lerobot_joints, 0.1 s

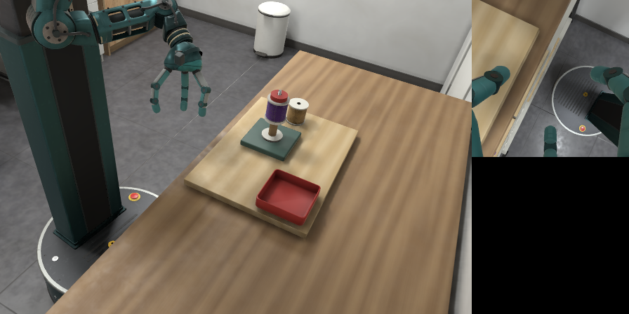R joints -64 -22 119 -58 -86 -130, 281 66 926, 26 -40 -88, -97 -10 -24, 110, tips 0 -63 153, 54 31 153, -55 32 153. Torso joints 811. Base. Camera 845 -594 1520, -38 65 -65, 82 57 9
{"j1.pos": -64.2, "j2.pos": -22.1, "j3.pos": 118.9, "j4.pos": -57.7, "j5.pos": -85.6, "j6.pos": -129.6, "grip.pos": 74, "thumb_x.pos": 0.0, "thumb_y.pos": -63.4, "thumb_z.pos": 152.7, "index_x.pos": 54.5, "index_y.pos": 31.5, "index_z.pos": 152.8, "middle_x.pos": -54.6, "middle_y.pos": 31.5, "middle_z.pos": 152.9, "t1.pos": 810.9, "forward.pos": 0.0, "left.pos": 0.0, "turn_left.pos": 0.0}

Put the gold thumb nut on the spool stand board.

{"j1.pos": -77.9, "j2.pos": -22.6, "j3.pos": 116.4, "j4.pos": -63.3, "j5.pos": -97.8, "j6.pos": -123.9, "grip.pos": 75, "thumb_x.pos": 0.0, "thumb_y.pos": -63.7, "thumb_z.pos": 152.7, "index_x.pos": 55.1, "index_y.pos": 31.7, "index_z.pos": 152.7, "middle_x.pos": -55.1, "middle_y.pos": 31.8, "middle_z.pos": 152.8, "t1.pos": 810.9, "forward.pos": 0.0, "left.pos": 0.0, "turn_left.pos": 0.0}
